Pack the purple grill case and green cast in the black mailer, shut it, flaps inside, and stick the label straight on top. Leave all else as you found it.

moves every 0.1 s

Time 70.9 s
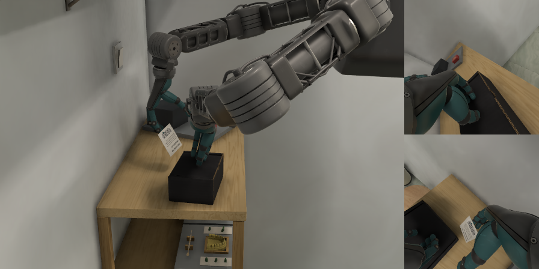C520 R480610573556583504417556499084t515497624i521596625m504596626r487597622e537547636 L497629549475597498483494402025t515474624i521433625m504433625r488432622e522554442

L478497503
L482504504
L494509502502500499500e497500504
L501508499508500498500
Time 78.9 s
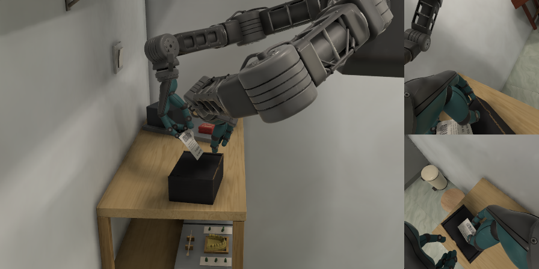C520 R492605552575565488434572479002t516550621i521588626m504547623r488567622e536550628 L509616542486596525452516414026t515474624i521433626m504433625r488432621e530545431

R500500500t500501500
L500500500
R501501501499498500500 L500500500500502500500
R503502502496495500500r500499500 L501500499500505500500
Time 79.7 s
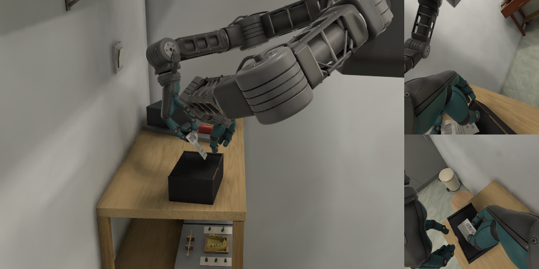C520 R495607554577564491439568459001t517551621i521588626m504546623r488566622e539555632 L510616542489596527442516420026t515474624i521433626m504433625r488432621e529546432

R505504503493492500500
R502502501497497500500
Ri500499500m500499500
hold
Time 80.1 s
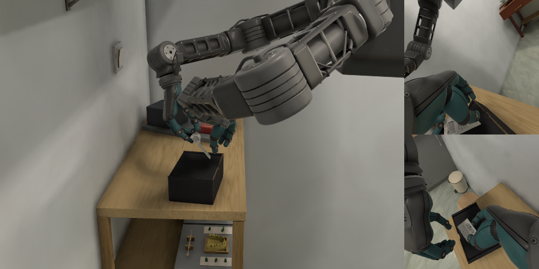C520 R497608556577563492443563447001t517551621i521588626m504546623r488566622e540557633 L510616542490596528441517421026t515474624i521433626m504433625r488432621e529546432

Rt499501500
Rt499498501m500502501r500501500 L500500499500501500500
R500500499502501499500t499482504m499513503r500509501 L500500499500502500500
R500500498503502498500t499465504i500501499m498533503r500516501 L499501499500503500500
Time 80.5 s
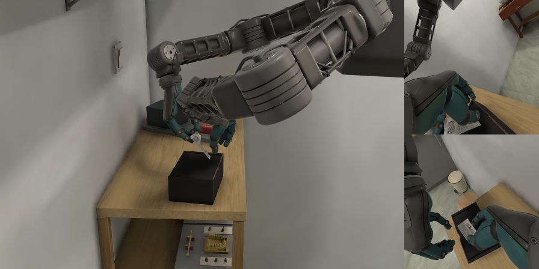C520 R497608555578562492443564449007t516546622i521587626m504549625r488568622e540557633 L510616542491596528440517422026t515474624i521433626m504433625r488432621e529546433

R499501498504502498500t499462502m500540501r500520500 L499501499500504500500
R499501498504502498500t499471500m501528499r500515499 L500501499499505500500
R499501498504503497500i500501500r500508499 L500501499499505500500
R499501498504503497500 L500501500500505500500
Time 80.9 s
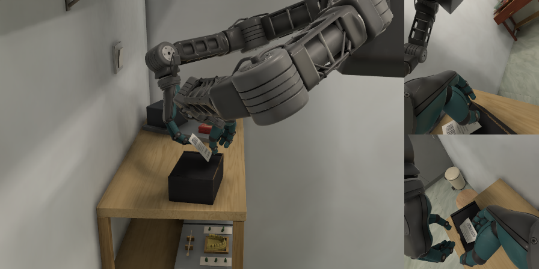C520 R496608555580560493444569454066t515507625i521588625m504588626r488589622e539556630 L510617542492596528435516426026t515474624i521433626m504433625r488432621e528547434

R499501497505503498500 L500501500500505500500
R500501497505502498500 L500501499500505500500
R500501498504503498500 L499500499500505500500
R500501498504503498500 L499501499500505500500
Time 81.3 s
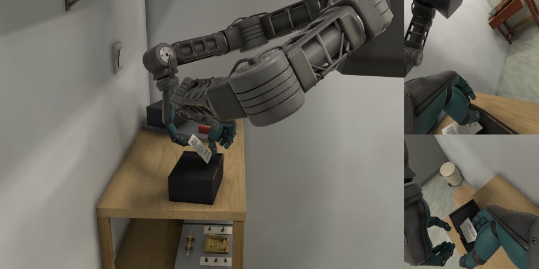C520 R496609554581558493445574461068t515505625i521589625m504588625r487589622e538555627 L510617541495596528429516431026t515474624i521433626m504433625r488432621e526548435

R499501498504503498500 L500501499500505500500
R499501498504502497500 L500501499500505500500
R499501498504502497500 L500501499500504500500
R499501498504503498500 L500501500500504500500
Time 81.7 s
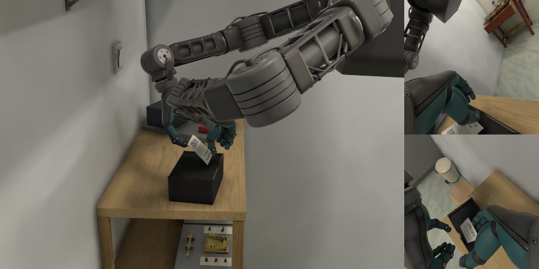C520 R496609553583555494446578467068t515505625i521589625m504588625r487589622e537554624 L510617541496596529425516436026t515474624i521433626m504433625r488432621e525549436

R499500498504503499500e496492495 L500501499500504500500
R500500499503502499500i499500501 L499500499500503500500
R500500499 L499500500
hold
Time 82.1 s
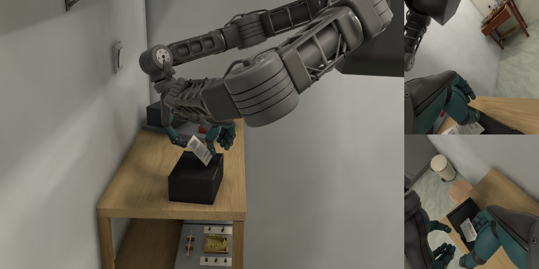C520 R496609552584554493447580473068t515505625i520589626m504588625r487589622e536552622 L509617541498596529422516439026t515474624i521433626m504433625r488432621e525549437

Ri500499500
hold
hold
Ri501500499
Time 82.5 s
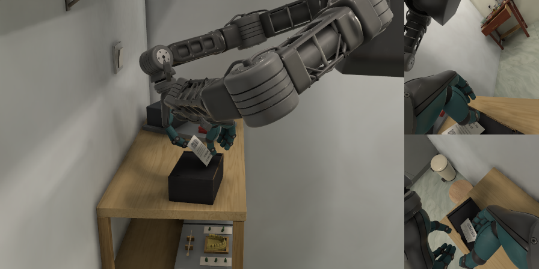C520 R496609552584554493447580472068t515505625i520588626m504588625r487589622e536552622 L510618541498596529422516439026t515474624i521433626m504433625r488432621e525549437

hold
R499501501498498499500e499498499 L500501500
R499503502494495499500e498495501 L499502501
R499504503490493499500 L499503502500501501500
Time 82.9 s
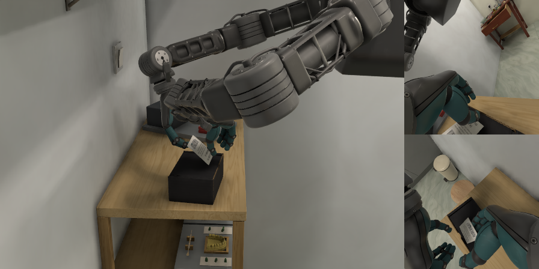C520 R496610552585553494448579468068t515505625i521588625m504588625r487589622e535551622 L510618541498596529422516439026t515474624i521433626m504433625r488432621e525549437

R499505504488491499500 L498503503
R499508502489492499500 L497505504
R499510501494495499500 L495508504
R499510501498498501500i500501500 L494510504
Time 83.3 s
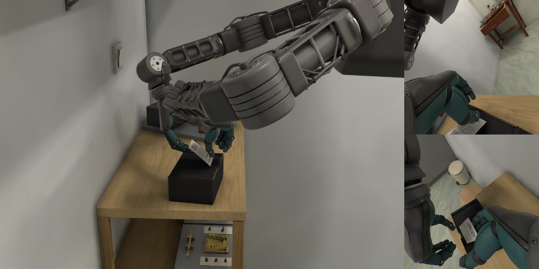C520 R495613553586551496454574452068t515505625i521588625m504588625r487589622e536554621 L508620543497596529422516440026t515474624i521433626m504433625r488432621e523551439

R499509501500500502500 L494510505
R499508501500500503500 L494510504
R499507500501500504500 L495510503
R499506500501500505500 L496509502e496502506
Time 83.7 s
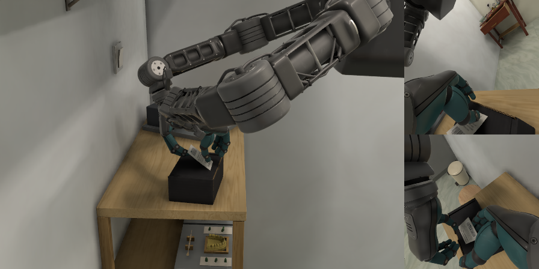C520 R495616554584553496452573451068t515505625i521589625m504588625r487589622e537555621 L506624544497596529422516440026t515474624i521433626m504433625r488432621e522553442

R500506500501500504500i499500501 L496509502
R500504500500500503500 L496506502
R500502500 L499503501
Ri500499500
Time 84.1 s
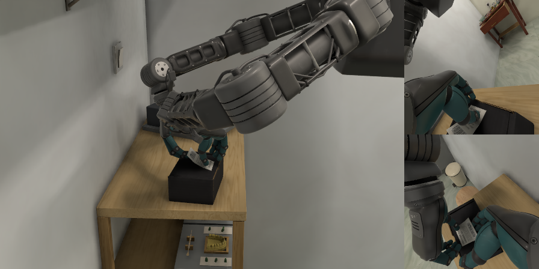C520 R495618554581558496448570452068t515505625i520589626m504588625r487589622e537556623 L505627545497596529421516440026t515474624i521433626m504433625r488432621e521554444

R500500500
hold
hold
hold
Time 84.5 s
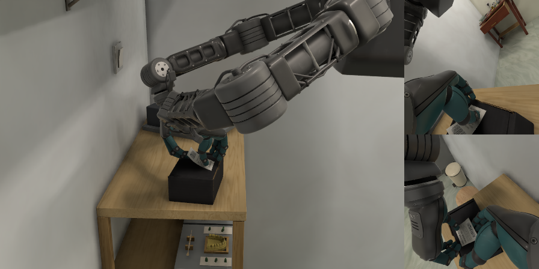C520 R495618554581558496448570452068t515505625i521588626m504588625r487589622e537556623 L505627545497596529421516440026t515474624i521433626m504433625r488432621e521554444

Ri501500499 L500500501
R502501500 L502500505
R504503499 L504501509500499499500
L504503510
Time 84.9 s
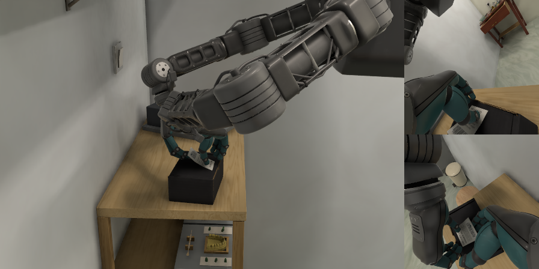C520 R496619554581558496448570452068t515505625i521588625m504588625r487589622e537556624 L505627547497596529422516440026t515474624i521433626m504433625r488432621e521555445

L503505508
L502503504
hold
R500500500
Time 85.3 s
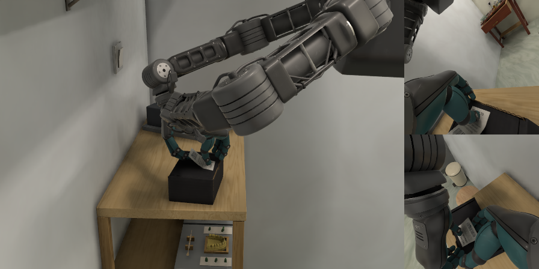C520 R496619554581558496448570452068t515505625i521588625m504588625r487589622e538556624 L506628549498596529422516439026t515474624i521433626m504433625r488432621e520556446

L500500500
Ri499501501
hold
hold
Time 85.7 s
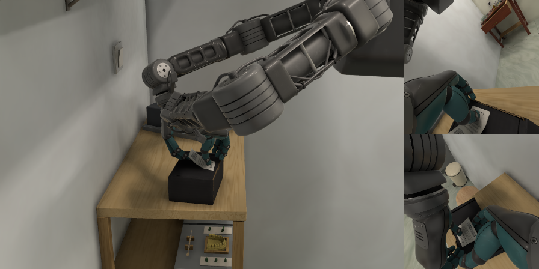C520 R496619554581558496448570452069t515505625i521589626m504588625r487589622e538556624 L506628549498596529422516439026t515474624i521433626m504433625r488432621e520556446

L500502500
Ri500499500 L500504500
L500505500
L500505500
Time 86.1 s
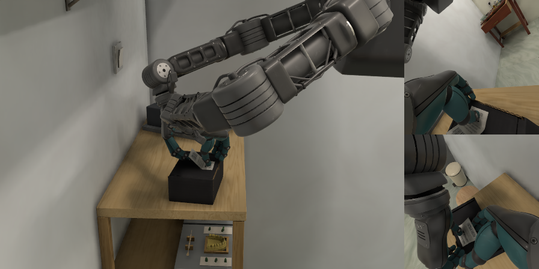C520 R496619553581558496448570452068t515505625i521589626m504588625r487589622e538556624 L506629549498596529422516439025t515474624i521433626m504433625r488432621e520556446

hold
Ri501500499
hold
Lt501502501
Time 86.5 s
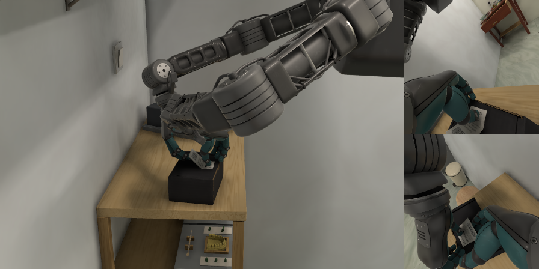C520 R496619553581558496448570452068t515505625i521588625m504588625r487589622e538556624 L506629549497596529422516439024t514473624i521433626m504433625r488432621e520556446

hold
hold
hold
R499499501 Lt501503502
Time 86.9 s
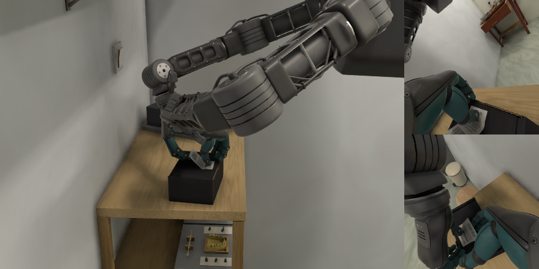C520 R496619553581558496448570452068t515505625i521588625m504588625r487589622e538556624 L506629549497596529422516439024t515472624i521433626m504433625r488432621e520556446

R498500501
R497500501
Ri500499501 Lt502504501
R498499501 Lt502504500
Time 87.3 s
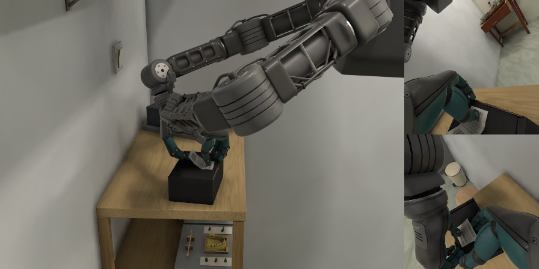C520 R495619554581558496448570452068t515505625i521589625m504588625r487589622e537556623 L506629549497596529422516439023t515472625i521433626m504433625r488432621e520556446

R499500501 Lt501505500
R499500500
R499500500
R499500501 Lt501505501
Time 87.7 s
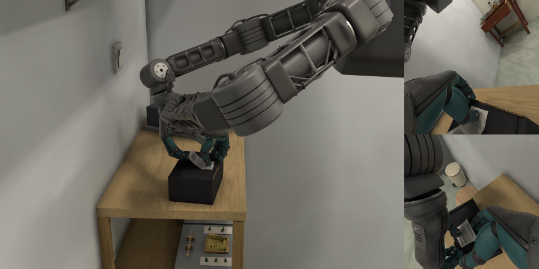C520 R494619554581558496448570452068t515505625i521588626m504588625r487589622e537556622 L506629549497596529422516439024t515473624i521433626m504433625r488432621e520556446

R498500501
hold
R499500500 Lt501505501
R499501501 Lt501506501
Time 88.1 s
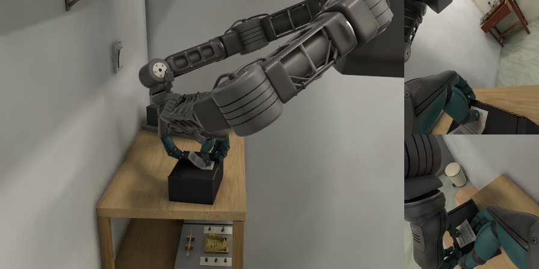C520 R493619554581558496448570452068t515505625i521588626m504588625r487589622e537556622 L506629549497596529422516439024t515473624i521433626m504433625r488432621e520556446

hold
R499500500
R500500500
hold
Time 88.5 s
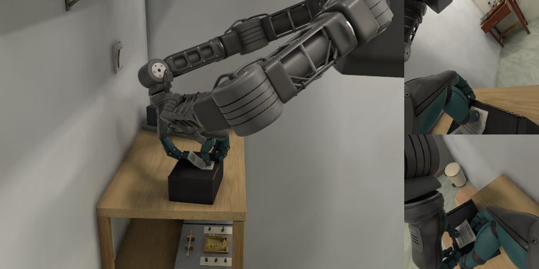C520 R493619554581558496448570452068t515505625i521588626m504588625r487589622e537556621 L506629549497596529422516439025t515473624i521433626m504433625r488432621e520556446

Lt502506501
hold
hold
R498500501
R496500501
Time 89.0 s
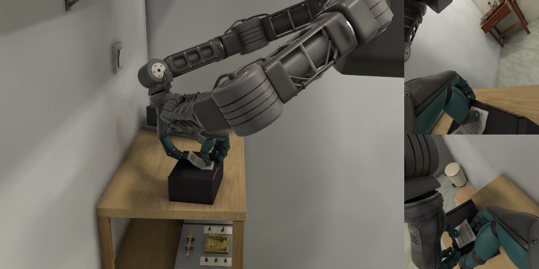C520 R492619554581558496448570452068t515505625i521588626m504588625r487589622e537556621 L506629549497596529422516439025t515473624i521433626m504433625r488432621e520556446

R495500501
R495500501
R495500501
R495500501
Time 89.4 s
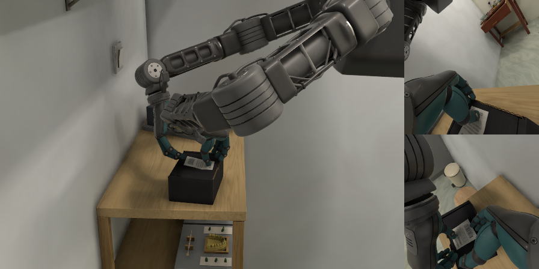C520 R490619555581558496448570452068t515505625i521588626m504588625r487589622e536555618 L506629549497596529422516439025t515473624i521433626m504433625r488432621e520556446

R495500501
R495500501501500500500
R495500501 Lt501506501
R495500501
